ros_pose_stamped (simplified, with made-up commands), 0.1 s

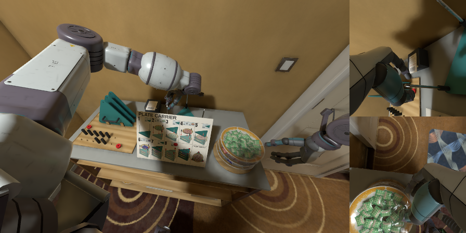R 540 -296 209, 16 69 -71, -15 -69 -71, 48, tips 22 24 153, 30 92 155, 6 93 154. L 651 293 210, -34 38 -86, -71 -70 -3, 17, tips 21 -32 153, 29 -84 155, 9 -56 79. Base. Head 22 46. Camera 119 30 708, 65 26 -72, 37 -93 0
right_pose: {position: {x: 0.5404, y: -0.2959, z: 0.2089}, orientation: {x: -0.919, y: 0.100, z: -0.047, w: 0.379}}
right_gripper: {position: 0.0482}
right_thumb: {thumb_x: 0.0215, thumb_y: 0.0237, thumb_z: 0.1530}
right_index: {index_x: 0.0297, index_y: 0.0920, index_z: 0.1547}
right_middle: {middle_x: 0.0060, middle_y: 0.0925, middle_z: 0.1543}
left_pose: {position: {x: 0.6515, y: 0.2926, z: 0.2098}, orientation: {x: -0.891, y: 0.369, z: 0.238, w: 0.115}}
left_gripper: {position: 0.0169}
left_thumb: {thumb_x: 0.0207, thumb_y: -0.0324, thumb_z: 0.1527}
left_index: {index_x: 0.0294, index_y: -0.0837, index_z: 0.1552}
left_middle: {middle_x: 0.0089, middle_y: -0.0556, middle_z: 0.0787}
base: {forward: 0.0000, left: 0.0000, turn_left: 0.000}
head: {pan: 0.384, tilt: 0.798}

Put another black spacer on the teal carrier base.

right_pose: {position: {x: 0.5402, y: -0.2961, z: 0.2085}, orientation: {x: -0.919, y: 0.101, z: -0.047, w: 0.379}}
right_gripper: {position: 0.0481}
right_thumb: {thumb_x: 0.0216, thumb_y: 0.0234, thumb_z: 0.1531}
right_index: {index_x: 0.0302, index_y: 0.0921, index_z: 0.1547}
right_middle: {middle_x: 0.0060, middle_y: 0.0929, middle_z: 0.1543}
left_pose: {position: {x: 0.6426, y: 0.3049, z: 0.2468}, orientation: {x: -0.861, y: 0.433, z: 0.232, w: 0.131}}
left_thumb: {thumb_x: 0.0206, thumb_y: -0.0323, thumb_z: 0.1528}
left_index: {index_x: 0.0295, index_y: -0.0838, index_z: 0.1551}
left_middle: {middle_x: 0.0089, middle_y: -0.0548, middle_z: 0.0792}
base: {forward: -0.0001, left: 0.0001, turn_left: 0.000}
